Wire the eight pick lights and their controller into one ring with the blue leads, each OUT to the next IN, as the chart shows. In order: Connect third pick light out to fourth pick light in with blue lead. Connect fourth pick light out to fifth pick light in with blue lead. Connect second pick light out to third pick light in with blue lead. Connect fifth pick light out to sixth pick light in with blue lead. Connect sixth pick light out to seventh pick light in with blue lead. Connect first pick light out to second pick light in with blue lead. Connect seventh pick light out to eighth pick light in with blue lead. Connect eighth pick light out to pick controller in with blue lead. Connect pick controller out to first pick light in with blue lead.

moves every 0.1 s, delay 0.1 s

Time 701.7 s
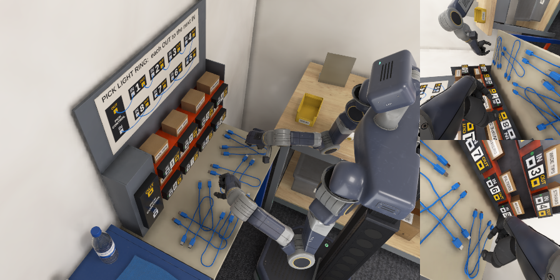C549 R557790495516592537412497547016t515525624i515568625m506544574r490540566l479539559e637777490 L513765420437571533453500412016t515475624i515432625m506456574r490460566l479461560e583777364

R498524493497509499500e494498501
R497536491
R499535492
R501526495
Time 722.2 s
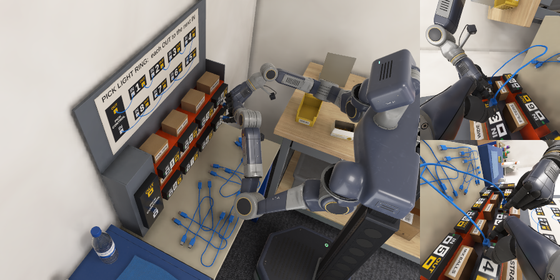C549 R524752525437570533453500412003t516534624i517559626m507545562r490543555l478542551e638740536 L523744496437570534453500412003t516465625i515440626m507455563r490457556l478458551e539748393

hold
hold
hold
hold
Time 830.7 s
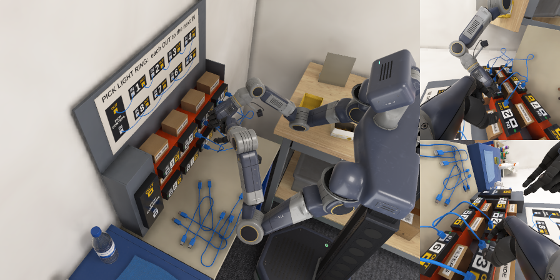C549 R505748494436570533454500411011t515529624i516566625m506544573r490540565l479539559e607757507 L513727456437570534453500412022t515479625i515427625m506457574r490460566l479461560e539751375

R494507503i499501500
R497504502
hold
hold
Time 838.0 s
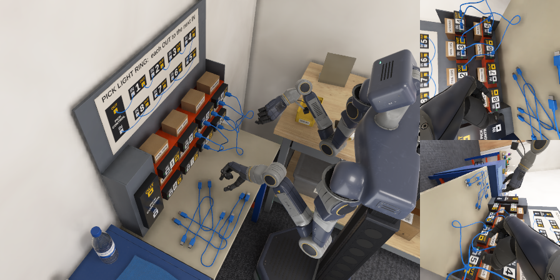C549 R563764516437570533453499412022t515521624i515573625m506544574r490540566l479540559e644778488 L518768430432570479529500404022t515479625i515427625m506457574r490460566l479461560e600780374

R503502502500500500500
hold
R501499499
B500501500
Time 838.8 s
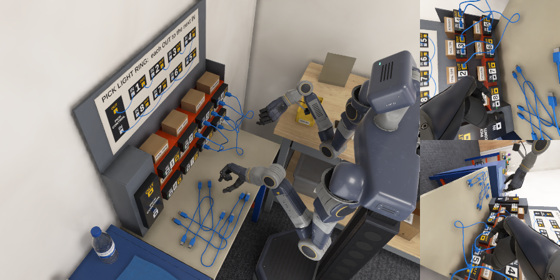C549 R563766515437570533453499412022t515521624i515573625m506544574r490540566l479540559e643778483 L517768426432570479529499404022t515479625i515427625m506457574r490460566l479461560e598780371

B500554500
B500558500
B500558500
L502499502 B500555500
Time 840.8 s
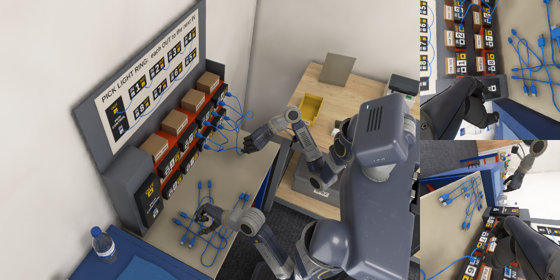C549 R544763474437570533453499412021t515521624i515571625m506544574r490540566l479540559e622778442 L494770385434571477533500406020t515478625i515428625m506457574r490460566l479461560e576780329

R533475517t500502500i500497499 L496518505502486498500t500497500i500503500m500500501r500499500l500499500
R529478514500500499500t501510498i502488497m500500498r500500498l500500499 L495520505502484498500t501489498i501511498m500500499r500500498l500500499
R520484510t500501500i500497500m499500500r499500500l500499500e504494518 L494521505503483497500t499506501i499495501m500500502r500500501l500500501
R510492505t501507499i501493499m500500498r500500499l500500499e505496511 L493521505503483497500i499496501
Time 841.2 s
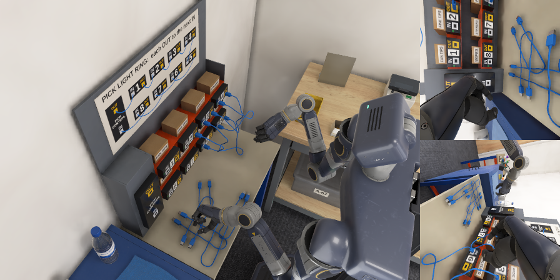C549 R556754481437570533453500412010t515528623i516563624m506544573r490540565l479540559e622776450 L492778387442574466553501415005t516468623i516438624m506457573r490460565l478461559e573780329

Rt500496501i499506501m500500501r500500501l500500501 L494520504503483497500
Ri499505501 L494519504503483497500
L494519503503483497500
R501499499 L495519503502483497500
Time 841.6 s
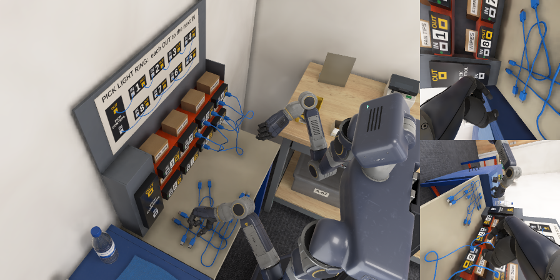C549 R557753482437571533453500412014t515527624i515567625m506544574r490540566l479539559e623775453 L490787389456578456573502431015t515474624i515432625m506457575r490460566l478461560e562779329

L496517503502483498500
L496515503503485498500
L496515502503487498500
L497521502501492498500
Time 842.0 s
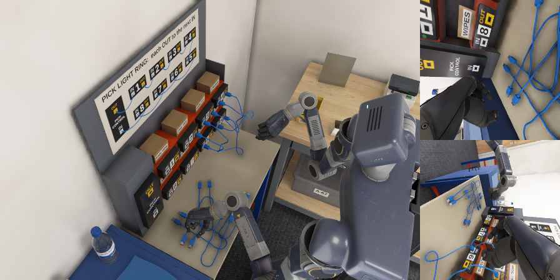C549 R557753482437571533453500412015t515526624i515568625m506544574r490540566l479539559e623775453 L488795390471581449587501451015t515474624i515432625m506457575r490460566l478461560e553777333

L497528502500497499500
L498527501
L499522500
L500512499
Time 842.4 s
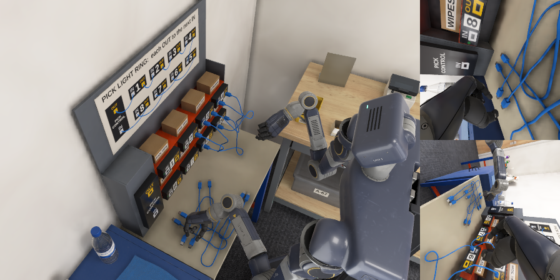C549 R557753482437571533453500412015t515526624i515568625m506544574r490540566l479539559e623775453 L487806391475582448590500456015t515474624i515432625m506457575r490460566l478461560e552776334

L501503499
hold
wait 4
R500499498 L500499498
hold
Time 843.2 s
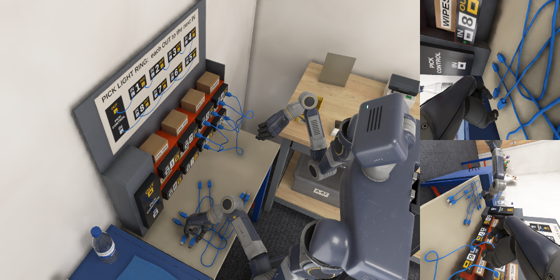C549 R557753482437571533453500412015t515526624i515568625m506544574r490540566l479539559e623775453 L487808391474582448589500455015t515474624i515432625m506457575r490460566l478461560e553777334

hold
hold
L500505499502500500500t500497500i500503500m500500499
L501510499503500499500t501493499i501507499m500500498r500500498l501500498
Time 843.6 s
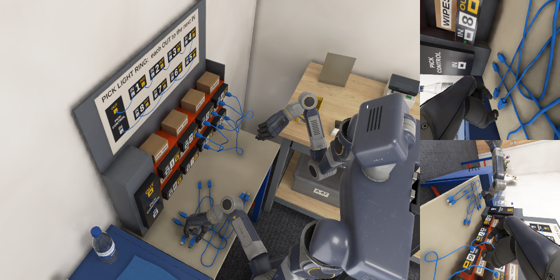C549 R557753481437571533453500412015t515526624i515568625m506544574r490540566l479539559e623775453 L487808391474582449589500455015t515474624i515432625m506457575r490460566l478461560e554777334

L501512498t500497500i500502500m500500499r499500500l501500500
L501511498501500500500t500501500i500498500m500500501r500500501
L500511499
L500509499i499498500
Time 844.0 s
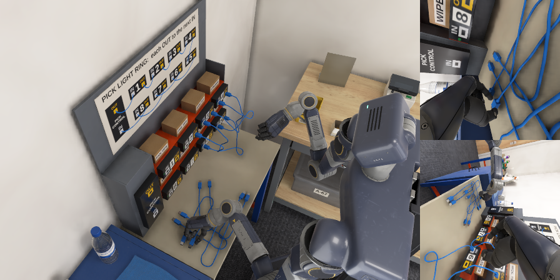C549 R557753481437571533453500412015t515526624i515568625m506544574r490540566l479539559e623775453 L487813391475583451589500455011t515471624i516434625m506457574r490460566l479461559e556777333

L501505499
L501502499
R500500499
Lt500501501
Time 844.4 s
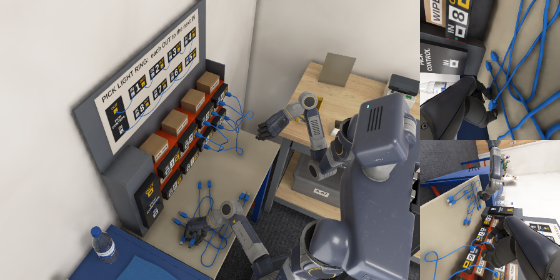C549 R557753481437571533453500412015t515526624i515568625m506544574r490540566l479539559e623775453 L487815391475583451589501455012t515473624i515434625m506457575r490460566l479461560e557777333

hold
hold
Li500499501
Lt501501500
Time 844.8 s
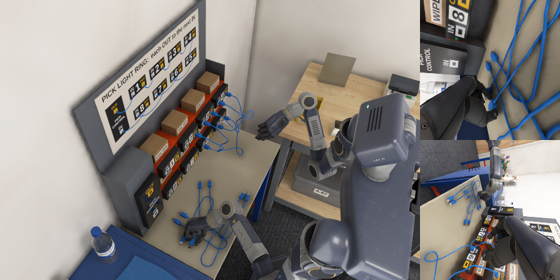C549 R557753481437571533453500412015t515526624i515568625m506544574r490540566l479539559e623775453 L487815391475583451589501455012t514473625i515434625m506457575r490460566l479461560e556777333

hold
Lt501495500i501506500
Li501507500
Li501508499
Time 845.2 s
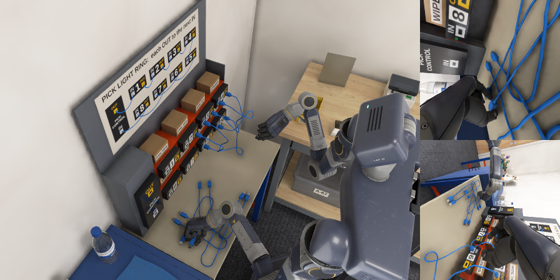C549 R557753481437571533453500412015t515526624i515568625m506544574r490540566l479539559e623775453 L487815391475583451589501455011t514471625i515435626m506457575r490460566l479461560e556777333

Lt501495500i501509499
Lt500495500
Lt501497499i501504499
Lt502484494i503516493m500500498r500500498l500500498
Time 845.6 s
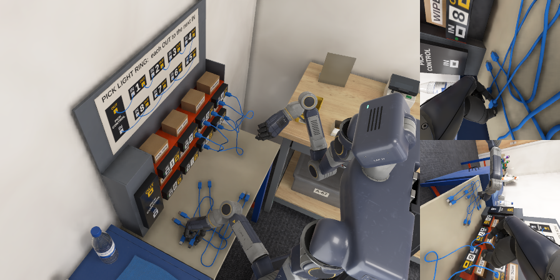C549 R557753481437571533453500412015t515526624i515568625m506544574r490540566l479539559e623775453 L487815391474583451589501455005t514468625i515440626m506457575r490460566l479461560e556777333

Lt504472487i506528486m500500497r500500497
L502499500t505466484i507533482l500500497
L504491505498499500500m500500497r500500497e487497504
L506485512497498500500t504472488i506528486m500500497r500500497l501499498e479494509
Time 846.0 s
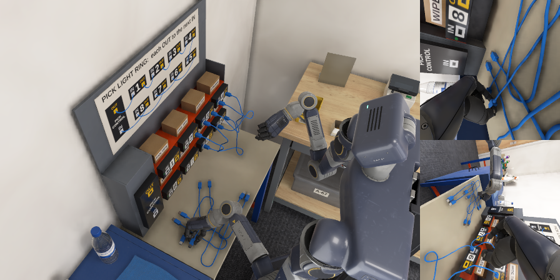C549 R557753481437571533453500412015t515526624i515568625m506544574r490540566l479539559e623775453 L487814391475583450590500456002t515466624i516442625m506457572r490460564l479461557e556777333

L509487523498497500500t503476490i505524489m500500497r500500497l501499498e476491518
L512493531500497500500t502484495i503516494m500500497r500500497l501499498e476489525
L514497536500497500500t502485495m500500497r500500497l500500498
L515499537500496500500t502481493i503520492m500500497l500500498
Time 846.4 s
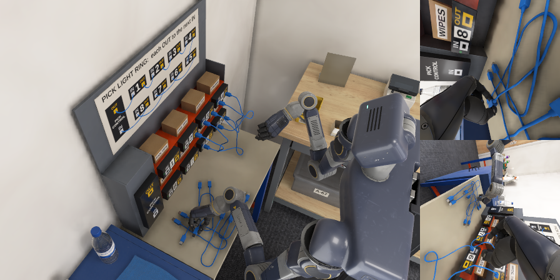C549 R557753481438571533453500412015t515526624i515568625m506544574r490540566l479539559e623775453 L491810402477582448591500459003t515467624i516441625m506456568r490460560l479460554e547774340

L515500536500496500500t502483494i503517493m500500497r500499497l500500498
L514501534500497500500t503481493i504520492m500500497l500499498
L512503532501497500500t503477491i504523490m500500497
L511505530t503476491i503525489m500499498r499499499l500499499
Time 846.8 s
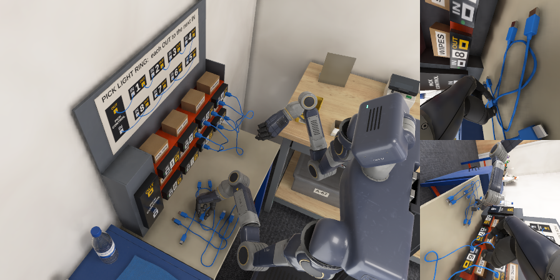C549 R557753482438571533453500412015t515526624i515568625m506544574r490540566l479539559e623775453 L497811418479581446593500464002t515466624i518441626m507456564r490459557l479459552e541768356

L510506525501499500500t503479492i501522490l500499499
L509506519t505485495i499516493m500499499r499499499
L507506515i500515494r500498499
L505506511t507484495
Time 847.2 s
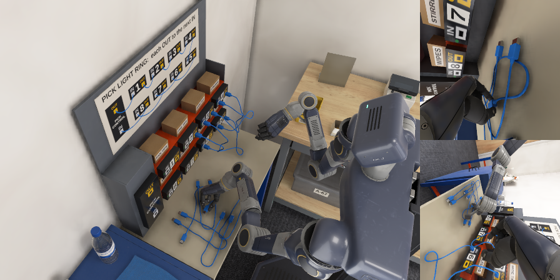C549 R557753482437571533453500412015t515526624i515568625m506544574r490540566l479539559e623775453 L501814428480582446594500466003t513467624i516442625m507455563r490458556l478458551e542763368

L503503506t505484495
hold
hold
Lt501484495
hold
